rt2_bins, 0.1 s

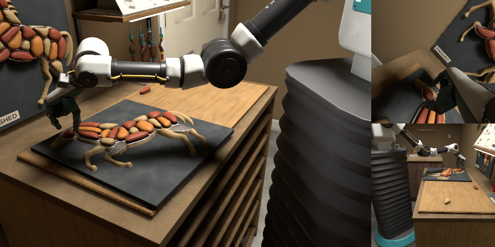R 645 -334 69, 0 0 -100, 90 -43 0, 23, tips 15 20 124, 15 73 126, 7 44 64, -10 43 57, -22 41 52. Base. Camera 465 455 471, -16 -86 -47, -98 19 -1

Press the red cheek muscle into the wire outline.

0 128 128 128 128 128 128 200 128 128 128 128 128 128 128 128 129 128 128 130 128 128 129 128 128 128
